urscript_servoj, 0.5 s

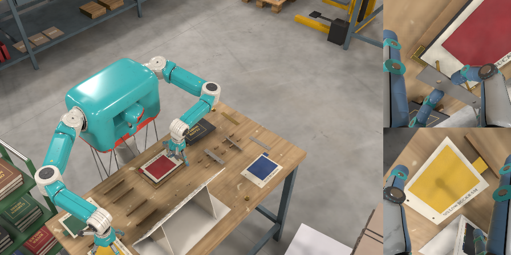R joints 72 70 -66 64 94 -95 -77, 518 -497 93, -10 1 -99, 6 100 1, 126, tips 0 -73 123, 92 0 112, 0 72 123, -96 0 108. L joints 79 29 -68 100 -87 95 -8, 367 45 57, -20 0 -98, -5 -100 1, 18, tips 0 16 111, 85 0 117, 0 -15 111, -85 0 117. Torso joints 425. Base. Camera 1313 -795 1494, -50 50 -71, 74 67 -4
servoj([1.2552, 1.2242, -1.1475, 1.1205, 1.6474, -1.6571, -1.3476]) # right
rq_move(0) # right
set_thumb([0.000, -0.073, 0.123]) # right
set_index([0.092, 0.000, 0.112]) # right
set_middle([0.000, 0.072, 0.123]) # right
set_ring([-0.096, 0.000, 0.108]) # right
servoj([1.3735, 0.5062, -1.1846, 1.7391, -1.5099, 1.6577, -0.1318]) # left
rq_move(219) # left
set_thumb([0.000, 0.016, 0.111]) # left
set_index([0.085, 0.000, 0.117]) # left
set_middle([0.000, -0.015, 0.111]) # left
set_ring([-0.085, 0.000, 0.117]) # left
set_torso([0.425])
set_base([0.000, 0.000, 0.0000])

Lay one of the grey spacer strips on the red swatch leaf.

servoj([1.2549, 1.2231, -1.1477, 1.1191, 1.6473, -1.6566, -1.3483]) # right
rq_move(1) # right
set_index([0.096, 0.000, 0.108]) # right
set_middle([0.000, 0.071, 0.124]) # right
set_ring([-0.095, 0.000, 0.109]) # right
servoj([1.3538, 0.4995, -1.2032, 1.7322, -1.5377, 1.6372, -0.1408]) # left
rq_move(249) # left
set_thumb([0.000, 0.013, 0.109]) # left
set_index([0.086, 0.000, 0.117]) # left
set_middle([0.000, -0.010, 0.108]) # left
set_ring([-0.086, 0.000, 0.117]) # left
set_base([0.000, 0.000, -0.0002])
